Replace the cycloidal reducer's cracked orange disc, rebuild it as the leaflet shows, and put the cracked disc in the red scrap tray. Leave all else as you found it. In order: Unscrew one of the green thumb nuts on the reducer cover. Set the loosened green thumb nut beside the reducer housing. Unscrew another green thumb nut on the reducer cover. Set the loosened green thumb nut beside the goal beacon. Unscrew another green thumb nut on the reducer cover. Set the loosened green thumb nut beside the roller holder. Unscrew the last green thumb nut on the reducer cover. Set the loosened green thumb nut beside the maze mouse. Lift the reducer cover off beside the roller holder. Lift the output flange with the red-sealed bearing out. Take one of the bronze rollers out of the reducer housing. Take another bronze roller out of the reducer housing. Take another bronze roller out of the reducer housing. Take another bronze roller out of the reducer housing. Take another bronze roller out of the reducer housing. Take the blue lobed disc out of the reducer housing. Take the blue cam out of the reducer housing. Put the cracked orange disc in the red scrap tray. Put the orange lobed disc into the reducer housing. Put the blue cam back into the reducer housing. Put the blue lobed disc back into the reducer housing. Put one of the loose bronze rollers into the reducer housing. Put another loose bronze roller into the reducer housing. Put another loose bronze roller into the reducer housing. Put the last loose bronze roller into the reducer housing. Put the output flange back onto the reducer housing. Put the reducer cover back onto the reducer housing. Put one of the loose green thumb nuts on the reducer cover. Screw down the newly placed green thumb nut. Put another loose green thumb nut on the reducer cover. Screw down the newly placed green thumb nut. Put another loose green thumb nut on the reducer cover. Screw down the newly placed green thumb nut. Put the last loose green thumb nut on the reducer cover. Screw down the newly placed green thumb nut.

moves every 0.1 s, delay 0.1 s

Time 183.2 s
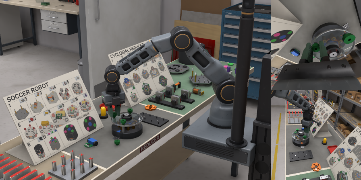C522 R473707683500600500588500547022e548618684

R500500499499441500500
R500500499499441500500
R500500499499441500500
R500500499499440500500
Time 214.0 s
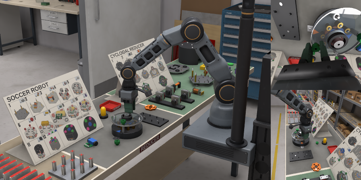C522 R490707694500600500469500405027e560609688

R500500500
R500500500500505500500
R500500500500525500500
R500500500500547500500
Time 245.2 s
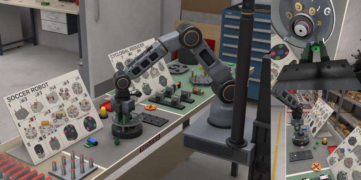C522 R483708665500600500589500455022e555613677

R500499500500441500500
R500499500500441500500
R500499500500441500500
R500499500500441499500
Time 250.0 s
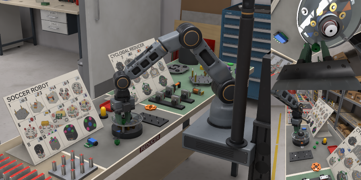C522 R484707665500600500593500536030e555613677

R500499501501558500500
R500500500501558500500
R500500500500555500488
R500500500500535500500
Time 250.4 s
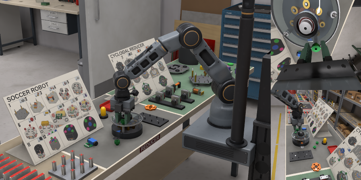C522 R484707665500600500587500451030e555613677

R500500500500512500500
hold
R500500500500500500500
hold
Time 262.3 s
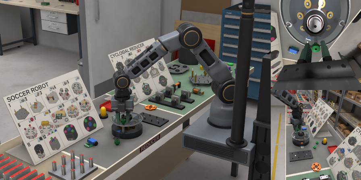C522 R484707665500600500598500481030e555613677

R500500500500535500500
hold
hold
R500499500500500500500
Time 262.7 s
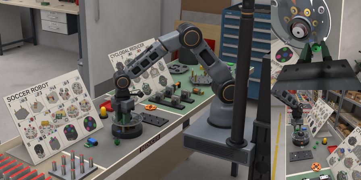C522 R483707665500600500575500434029e555613677

hold
R500499500500496500500
R500499500500475500500
R500499500500453500500
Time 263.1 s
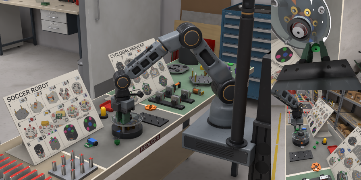C522 R484707665500600500577500436024e555613677

R500499500500443500500
R500499500499442500500
R500499500499440500500
R500499500500440500500
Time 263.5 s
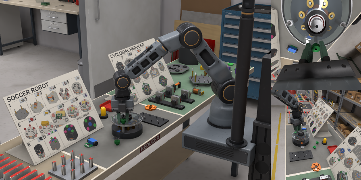C522 R484707665500600500600500509024e555613677

R500499500500441500500
R500499500500442500500
R500499500500441500500
R500499500499441500500
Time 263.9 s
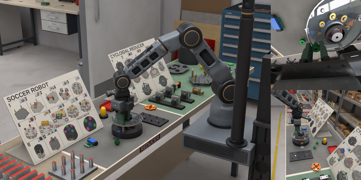C522 R483707665500600500555500583024e555612677

R500499500499441499500
R500499500500441500500
R500499500500441500500
R500499500499441500500
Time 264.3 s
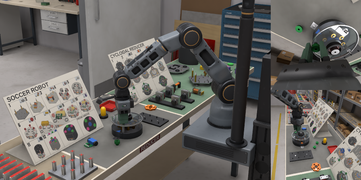C522 R483707665500600500470500595024e555613677

R500499500499442500500
R500499500500441500500
R500499500500441500500
R500499500500441500500
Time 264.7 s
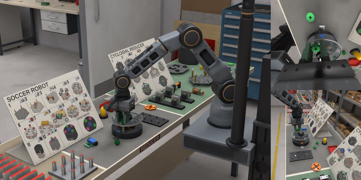C522 R483707665500600500407500536024e555612677

R500499500500441500500
R500499500499441500500
R500499500499441500500
R500500500500442500500
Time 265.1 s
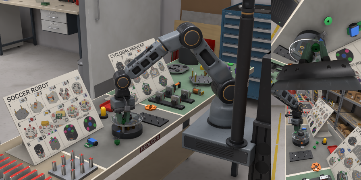C522 R484707665500600500414500450024e555612677

R500500500500441500500
R500500500500444500510
R500500500500465500506
hold
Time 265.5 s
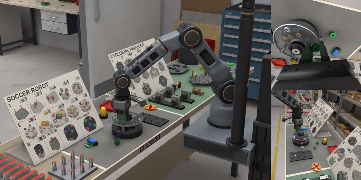C522 R484707665500600500483500401024e555612677

hold
hold
hold
R500500500500504500500
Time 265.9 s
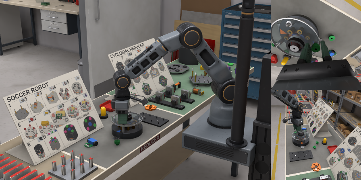C522 R483707665500600500493500400030e555612677

R500500500500525500500
R500499500500547500500
R500499501500557500500
R500500501500558500500
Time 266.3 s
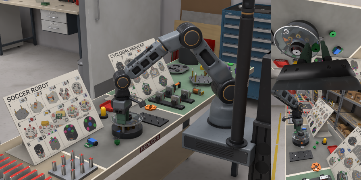C522 R483707665500600500457500410030e555612677

R500500500500558500500
R500500500501559500500
R501500500501559500500
R501500500500559500500
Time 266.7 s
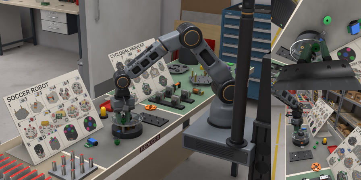C522 R483707665500600500403500476030e555612677

R500500500500559500500
R500500500500559500500
R500500500500559500500
R500500500500560500500
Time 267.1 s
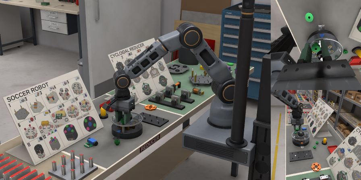C522 R484707665500600500420500560030e555612677

R500500500501559500500
R500500500501559500500
R500500500500559500500
R500500500500558500500
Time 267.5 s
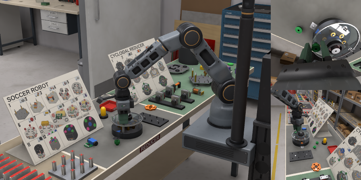C522 R484707665500600500498500600030e555612677

R500500500500560500500
R500499500500559500500
R500499501500558500500
R500500500500559500500
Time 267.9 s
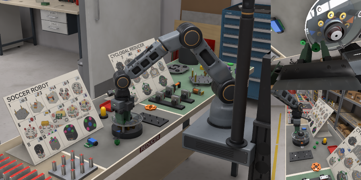C522 R484707665500600500576500565030e555612677

R500500500501559500500
R500500500501558500500
R500500500500558500500
R500500500500555500488
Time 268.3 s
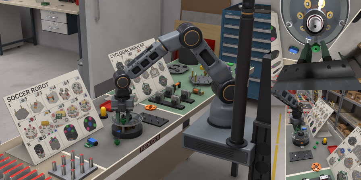C522 R484707665500600500598500481030e555612677

R500500500500535500500
R500500500500512500500
hold
hold
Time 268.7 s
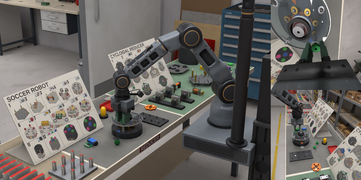C522 R483707665500600500575500434024e555613677

hold
R500500500500475500500
R500500500500451500500
R500500500500442500500
R500500500500442500500
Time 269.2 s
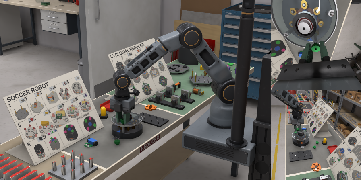C522 R484707665500600500594500466024e555613677

R500500500499441500500
R500500500499440500500
R500500500499441500500
R500500500500442500500
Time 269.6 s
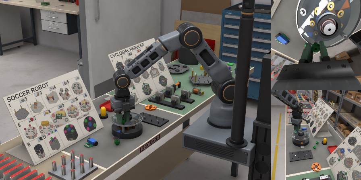C522 R484707665500600500586500552024e555612677

R500500500499441500500
R500500500499441500500
R500500500500441500500
R500500500500441500500
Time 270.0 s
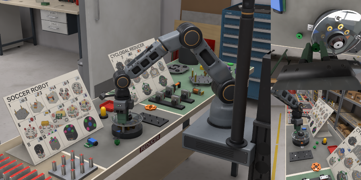C522 R484707665500600500514500599024e555612677

R500500500499440500500
R500500500499440500500
R500500500499441500500
R500500500499441500500
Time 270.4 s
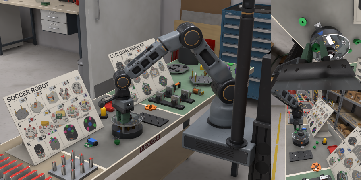C522 R484707665500600500431500573024e555612677

R500500500500442500500
R500500500500442500500
R500500500500441500500
R500500500500440500500
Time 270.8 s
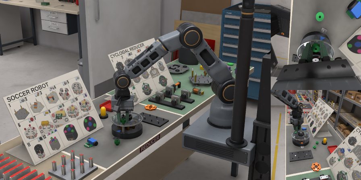C522 R484707665500600500400500493024e555612677

R500500500500441500500
R500500500499441500500
R500500500499442500500
R500499500500445500500
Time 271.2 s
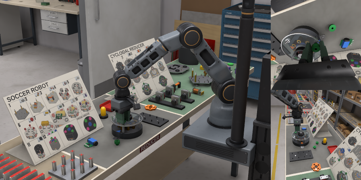C522 R484707665500600500444500417024e555612677

R500499500500465500500
R500498500
hold
hold
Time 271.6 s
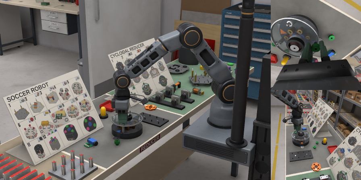C522 R484706665500600500493500400024e555612677

hold
R500490500500502500500
R499481499500507500500
R495482496500525500500
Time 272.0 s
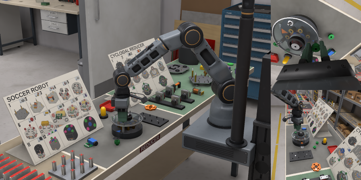C522 R483703665500600500490500400024e556612677

R490489493501544500500
R488495492501552500500
R488499491500554500500
R488502491500554500500
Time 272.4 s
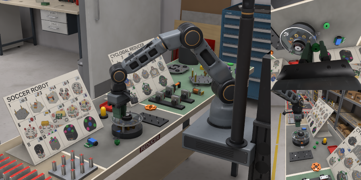C522 R479699662500600500432500426024e556612676

R488505491500555500500
R488506491500555500500
R489507491500554500500
R489509491500554500500
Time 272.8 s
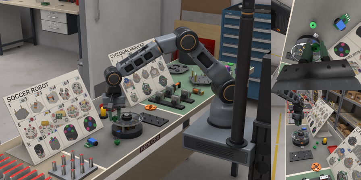C522 R474701658500600500400500500024e551616674

R489511491500554500500
R488514492501554500500
R488518492501554500500
R488525491500554501500
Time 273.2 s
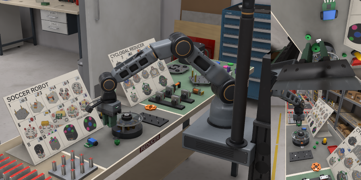C522 R469706654500600500432500573024e545622672

R489530492500552501500
R492533494500538500500
R495532496500523500500
R498524498500511501500
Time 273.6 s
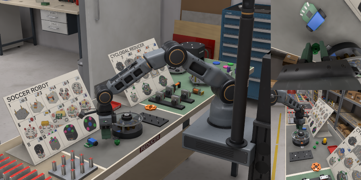C522 R465720651501600500490500600024e539630669

R500515500
R501507500
R500502500
hold
hold
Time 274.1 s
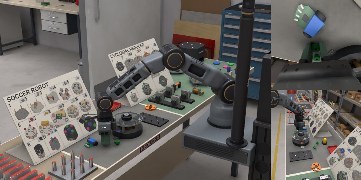C522 R465725650500600500497500600024e537633669

R500502500500500500510
R500502500500500500509
hold
hold
hold
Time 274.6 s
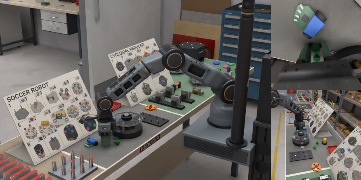C522 R465726650500600500497500600034e536634669

hold
R500494500
R500486500
R501476502
R504468505
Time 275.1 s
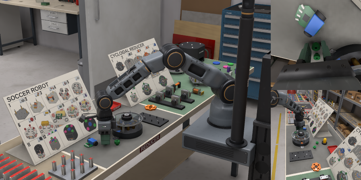C522 R465723650499600500497500600033e537632669

R510462513500498500527
R519459525500497499500
R528463536500496499500
R534472543500495500500
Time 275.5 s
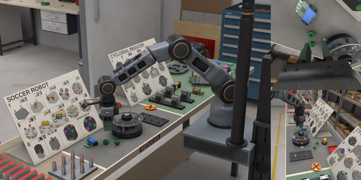C522 R469707656500600500494500600033e545622673

R535483544500494500500
R532495541500495499500
R524506532500496499500
R514515518
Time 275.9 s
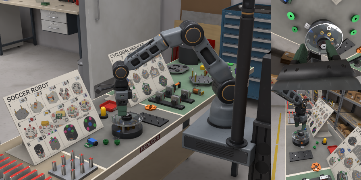C522 R483699675499600499487501599060e559610681

R506516507
hold
R500502501
hold
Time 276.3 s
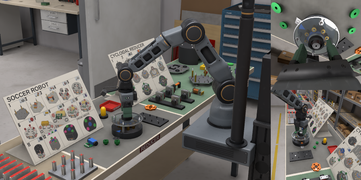C522 R487704679500600499485501599060e559609683

hold
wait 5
R500504501
R500509501
R501512500
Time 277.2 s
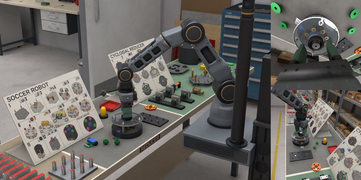C522 R487705680500600500485500599060e559610683

R501512500
R500508500
R499502500501499500482
hold
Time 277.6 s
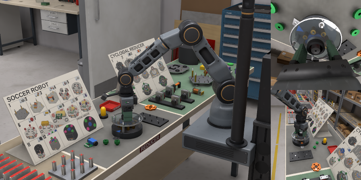C522 R487709680500600500485500599060e557611683

R500500500500500500500
hold
hold
hold
